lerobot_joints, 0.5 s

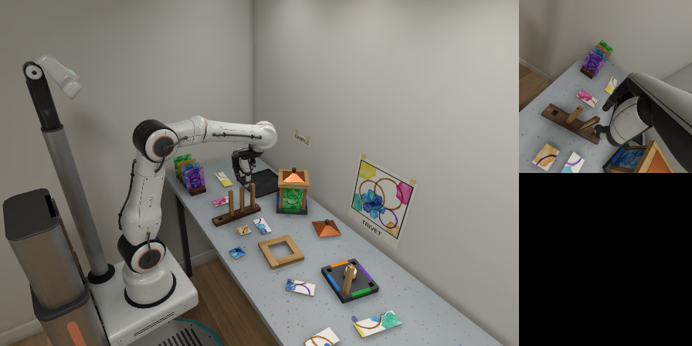R joints -3 10 98 14 84 -119, 552 161 184, 0 -1 -100, 9 100 -1, 22, tips 21 36 176, 21 97 178, 9 61 105, -14 57 93, -30 56 84. Torso joints 406. Base. Camera -94 -800 903, 53 68 -51, 80 -60 2
{"j1.pos": -3.2, "j2.pos": 10.0, "j3.pos": 98.2, "j4.pos": 14.4, "j5.pos": 83.8, "j6.pos": -118.6, "grip.pos": 16, "thumb_x.pos": 21.3, "thumb_y.pos": 35.7, "thumb_z.pos": 176.4, "index_x.pos": 21.3, "index_y.pos": 96.9, "index_z.pos": 178.1, "middle_x.pos": 9.0, "middle_y.pos": 61.5, "middle_z.pos": 105.4, "ring_x.pos": -14.0, "ring_y.pos": 56.9, "ring_z.pos": 93.4, "little_x.pos": -30.3, "little_y.pos": 55.8, "little_z.pos": 84.3, "t1.pos": 406.1, "forward.pos": 0.0, "left.pos": 0.0, "turn_left.pos": 0.0}

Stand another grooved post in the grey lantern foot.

{"j1.pos": -3.3, "j2.pos": 10.6, "j3.pos": 98.5, "j4.pos": 15.2, "j5.pos": 83.4, "j6.pos": -120.0, "grip.pos": 16, "thumb_x.pos": 21.6, "thumb_y.pos": 36.3, "thumb_z.pos": 176.4, "index_x.pos": 21.0, "index_y.pos": 96.8, "index_z.pos": 178.0, "middle_x.pos": 8.9, "middle_y.pos": 61.5, "middle_z.pos": 105.6, "ring_x.pos": -14.1, "ring_y.pos": 57.0, "ring_z.pos": 92.7, "little_x.pos": -29.9, "little_y.pos": 55.8, "little_z.pos": 84.3, "t1.pos": 406.1, "forward.pos": 0.0, "left.pos": 0.0, "turn_left.pos": 0.0}
